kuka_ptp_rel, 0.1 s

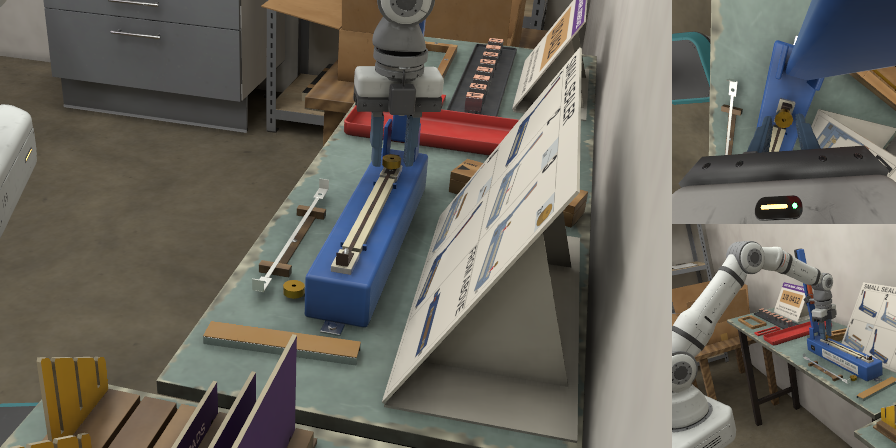R joints 7 45 75 0 60 -98, 704 -78 90, 0 1 -100, 100 1 0, 33. Torso joints 443. Base. Camera 506 -1198 592, 10 88 -47, 100 -9 4

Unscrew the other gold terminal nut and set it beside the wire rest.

PTP_REL {A1 -0.02, A2 -0.21, A3 0.40, A4 0.03, A5 -0.28, A6 12.70}
GRIP(39.7)
